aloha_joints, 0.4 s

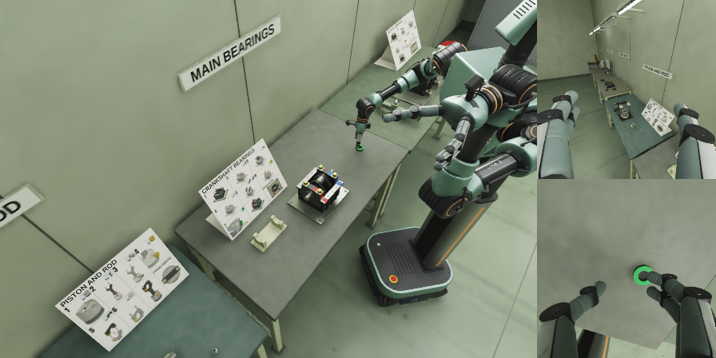R joints -30 48 107 42 -72 127, 281 -429 94, 0 0 -100, -40 -92 0, 56, tips 0 -37 145, 12 36 147, -12 36 147. L joints 77 16 118 1 -115 91, 556 349 878, 95 25 -17, 25 -97 -6, 126, tips 0 75 145, 12 -74 147, -12 -74 147. Torso joints 919. Base. Camera 879 761 1315, -4 -64 -77, -99 15 -7
[1.337, 0.271, 2.063, 0.015, -2.001, 1.580, 1.00, 0.000, 0.075, 0.145, 0.012, -0.074, 0.147, -0.012, -0.074, 0.147, -0.524, 0.836, 1.868, 0.738, -1.253, 2.213, 0.44, 0.000, -0.037, 0.145, 0.012, 0.036, 0.147, -0.012, 0.036, 0.147, 0.919, 0.000, 0.000, 0.000]

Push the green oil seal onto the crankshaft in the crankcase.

[1.336, 0.271, 2.062, 0.014, -2.000, 1.580, 1.00, 0.000, 0.075, 0.145, 0.012, -0.074, 0.147, -0.012, -0.074, 0.147, -0.660, 0.938, 1.825, 0.808, -1.071, 2.156, 0.44, 0.000, -0.037, 0.145, 0.012, 0.036, 0.147, -0.012, 0.036, 0.147, 0.919, 0.000, 0.000, 0.000]
